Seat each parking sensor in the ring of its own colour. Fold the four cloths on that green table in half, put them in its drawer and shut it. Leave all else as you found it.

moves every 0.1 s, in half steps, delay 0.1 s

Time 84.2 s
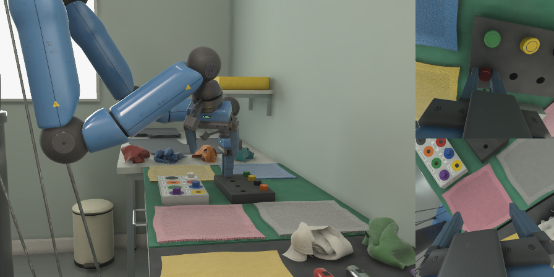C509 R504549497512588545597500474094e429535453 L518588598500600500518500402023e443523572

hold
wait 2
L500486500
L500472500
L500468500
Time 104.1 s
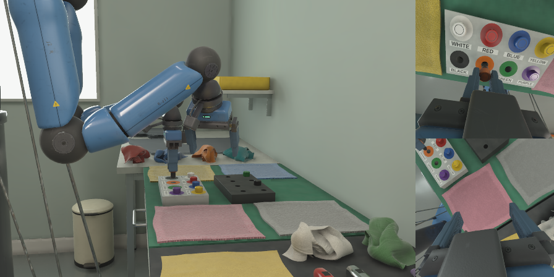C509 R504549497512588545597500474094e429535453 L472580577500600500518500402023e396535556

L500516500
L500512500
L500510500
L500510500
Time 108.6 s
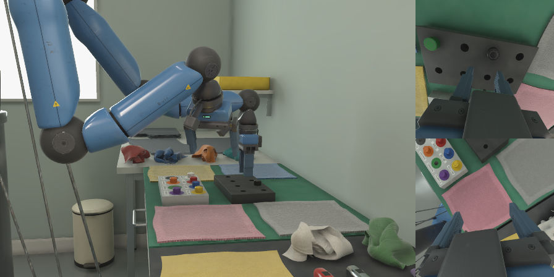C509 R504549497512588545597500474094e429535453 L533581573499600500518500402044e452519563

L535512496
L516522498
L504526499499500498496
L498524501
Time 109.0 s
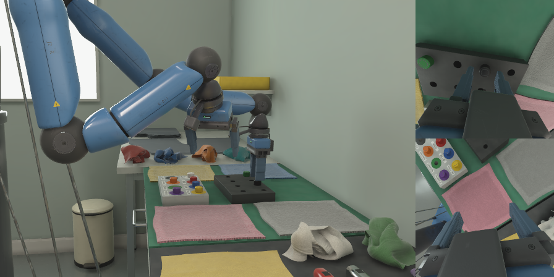C509 R504549497512588545597500474094e429535453 L540585572500600500518500402044e462510564

L498520501
hold
L500502500
hold
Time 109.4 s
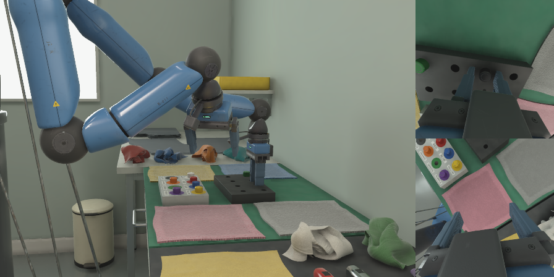C509 R504549497512588545597500474094e429535453 L540588572500600499518499402040e463509564

L500500500502500499460
hold
hold
hold
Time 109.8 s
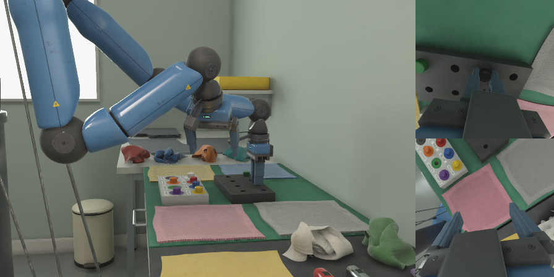C509 R504549497512588545597500474094e429535453 L540588572501600500518500402023e463510564

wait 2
L498486501
L498472501
L500466500
L498466501
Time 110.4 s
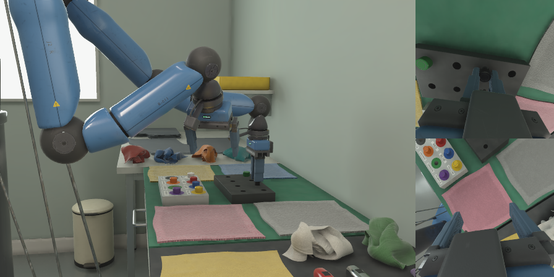C509 R504549497512588545597500474094e429535453 L540585572501600500518500402023e462511564

L496464501
L490464503
L475472506
L458482511
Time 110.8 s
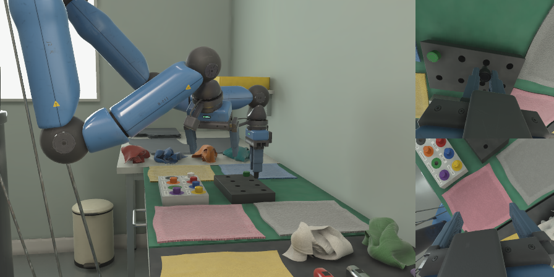C509 R504549497512588545597500474094e429535453 L539577573501600500518500402023e459513564

L440492517
L427498519
L421500521
L422502523
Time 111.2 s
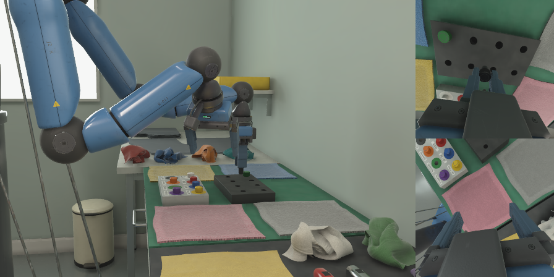C509 R504549497512588545597500474094e429535453 L525575577501600500518500402023e448522564

L424502522
L422502523500500503500
L421502521
L421502521
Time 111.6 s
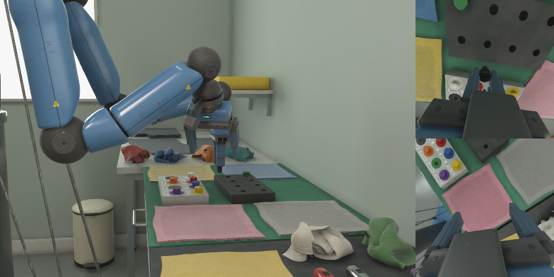C509 R504549497512588545597500474094e429535453 L508576582500600500518500402023e432529564

L424500522
L424500522
L421502521
L421502521
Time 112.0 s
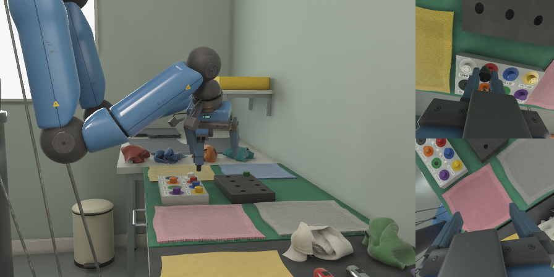C509 R504549497512588545597500474094e429535453 L491576586500600500518500402023e418533562

L424500522
L426502521
L436506518
L452510513
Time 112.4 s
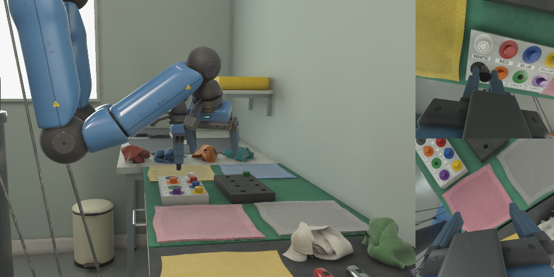C509 R504549497512588545597500474094e429535453 L474576591500600500518500402023e405535559

L476508508
hold
hold
hold
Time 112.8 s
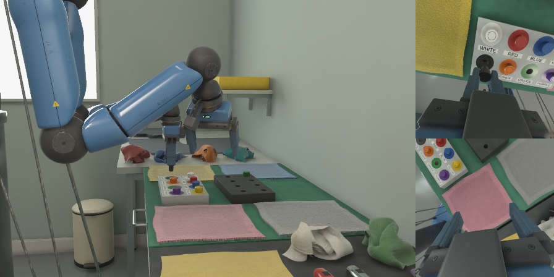C509 R504549497512588545597500474094e429535453 L469577592500600500518500402023e400535557

L500508500
L500516500
L500520500
L503518500
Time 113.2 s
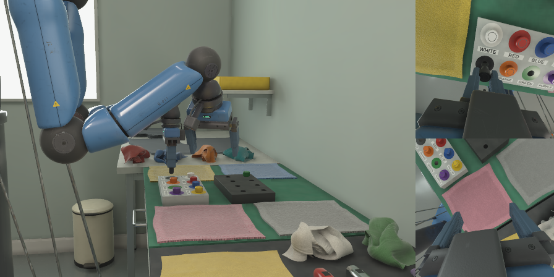C509 R504549497512588545597500474094e429535453 L470580592500600500518500402023e400535557

L503516500
L500512500
L499510498
L500510500
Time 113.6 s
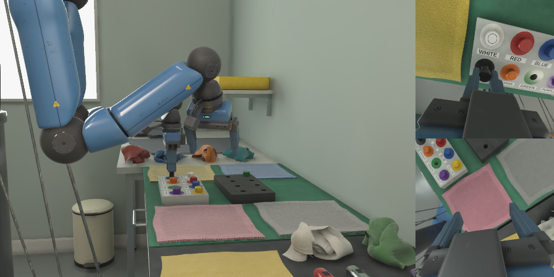C509 R504549497512588545597500474094e429535453 L470583592500600500518500402023e399535556

L500512500
L500514500
L500516500
L500516500
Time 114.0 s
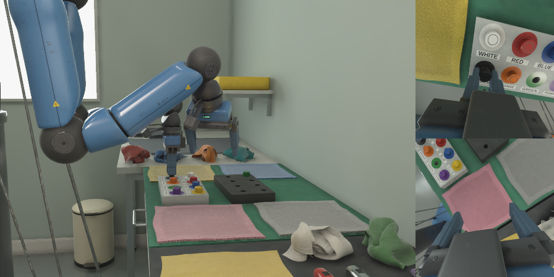C509 R504549497512588545597500474094e429535453 L470586592500600500518500402023e399535556

L500512500
L500508500
L500506500
L497508500
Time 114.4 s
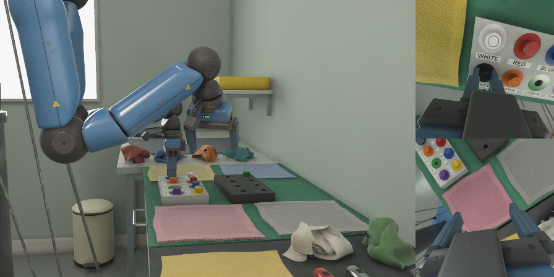C509 R504549497512588545597500474094e429535453 L470588592500600500518500402023e399535556

L497510500
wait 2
L497504500
L497500500500500500521
hold
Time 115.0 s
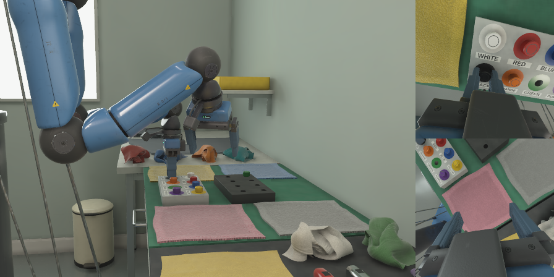C509 R504549497512588545597500474094e429535453 L470588592500600500518500402023e399535556

L500500500
hold
hold
hold
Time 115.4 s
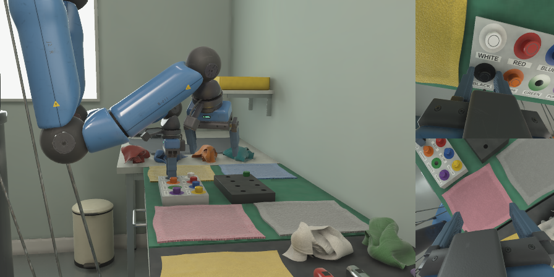C509 R504549497512588545597500474094e429535453 L470588592500600500518500402044e398535556

L500496500
L500486500
L500474500
L500468500
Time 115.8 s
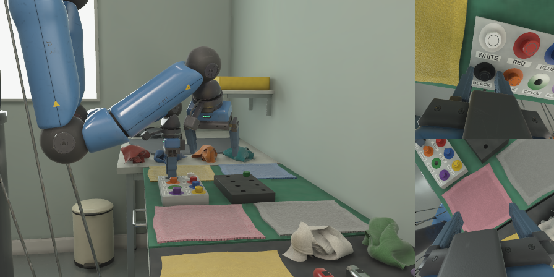C509 R504549497512588545597500474094e429535453 L470587592500600500518500402044e399535556

L500470500
L500482500
L500494500
hold
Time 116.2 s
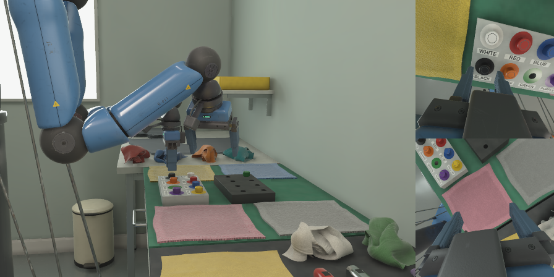C509 R504549497512588545597500474094e429535453 L470582592501600500518500402044e399535556

hold
L534500505
L567498510
L581498512
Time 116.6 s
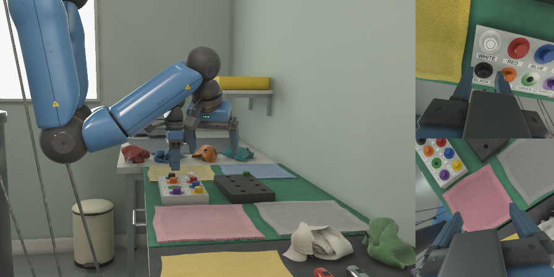C509 R504549497512588545597500474094e429535453 L475581593501600500518500402044e402535558

L581500512
L580498510
L577498510
L577498510
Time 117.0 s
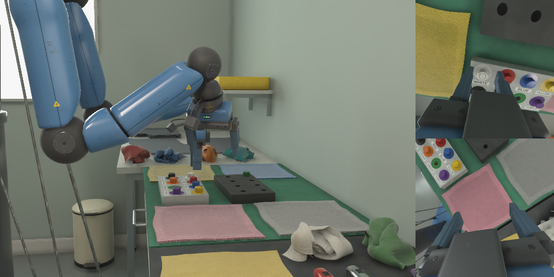C509 R504549497512588545597500474094e429535453 L493581596500600500518500402044e417533564

L578498511
L580498513
L578498511
L578498511
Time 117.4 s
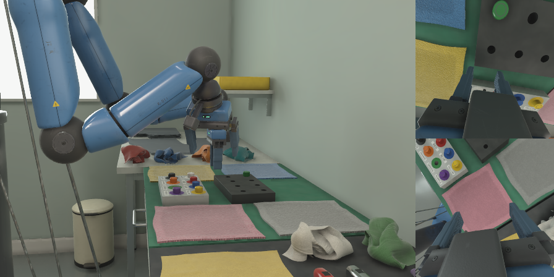C509 R504549497512588545597500474094e429535453 L510581598500600500518500402044e433528569

L580496510
L578496511
L574498509
L556506508
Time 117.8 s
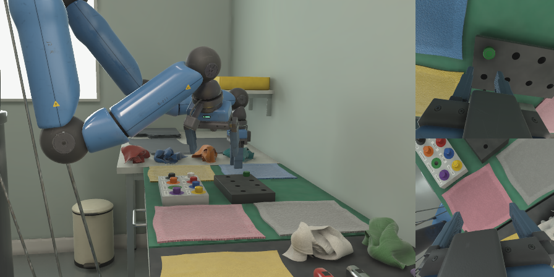C509 R504549497512588545597500474094e429535453 L527581601500600500518500402044e450518574

L534514505
L514522502
L504526502500500500496
L500524500
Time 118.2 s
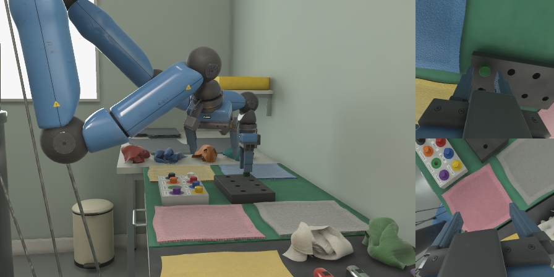C509 R504549497512588545597500474094e429535453 L534585602500600500518500402044e459510577

L500518500
L500510500
hold
hold
